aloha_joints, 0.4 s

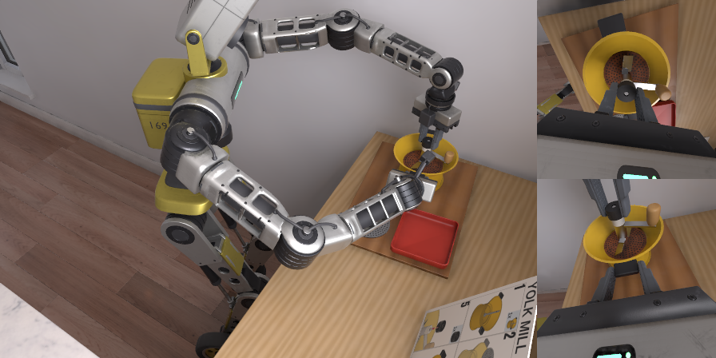R joints 68 30 -82 76 -66 35 -51, 563 8 103, 25 81 -53, 96 -30 0, 40. L joints 98 9 -110 45 109 -82 -101, 594 107 149, 0 0 -100, 72 -70 0, 31. Torso joints 424. Base. Camera 369 -867 955, -16 69 -71, 98 17 -6
[1.704, 0.155, -1.919, 0.787, 1.897, -1.438, -1.756, 0.28, 1.180, 0.516, -1.425, 1.320, -1.150, 0.613, -0.898, 0.36, 0.424, 0.000, 0.000, 0.000]

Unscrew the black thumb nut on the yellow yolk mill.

[1.725, 0.146, -1.979, 0.786, 1.955, -1.415, -0.796, 0.19, 1.179, 0.516, -1.426, 1.320, -1.150, 0.611, -0.899, 0.00, 0.424, 0.000, 0.000, 0.000]
